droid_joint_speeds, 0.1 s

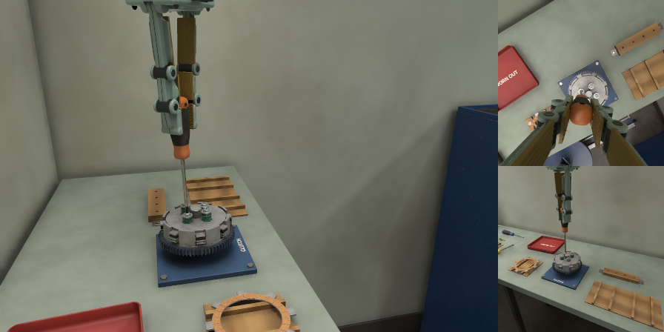R joints -1 33 99 0 48 -2, 803 11 268, 1 0 -100, 5 -100 0, 31. Torso joints 153. Base. Camera 429 524 395, 42 -85 -32, -90 -44 0

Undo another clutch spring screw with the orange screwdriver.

[-0.01, -0.01, 0.03, -0.02, -0.02, -1.49, 0.88, 0.000, 0.000, 0.000, 0.00]
